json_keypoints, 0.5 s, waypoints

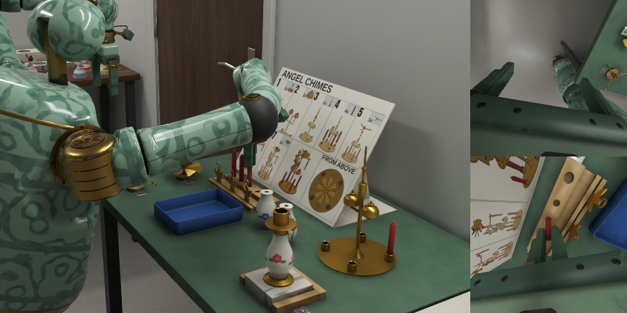R 588 -52 81, -1 0 -100, -81 -59 0, 11. L 390 366 202, 0 0 -100, 0 -100 0, 110. Base. Camera -239 -1266 636, 51 79 -35, 84 -54 1
{"right": {"points": [588.7, -52.6, 200.9, 600.4, -43.4, 80.9, 575.6, -61.4, 81.0]}, "left": {"points": [390.2, 366.0, 322.2, 390.2, 301.0, 202.1, 390.1, 431.0, 202.2]}, "base": [0.0, 0.0, 0.000]}

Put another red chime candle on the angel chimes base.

{"right": {"points": [580.8, -113.1, 248.8, 588.0, -106.3, 128.8, 574.0, -120.6, 128.8]}, "left": {"points": [389.7, 366.1, 322.4, 389.8, 301.1, 202.4, 389.7, 431.1, 202.4]}, "base": [0.0, -0.1, 0.000]}
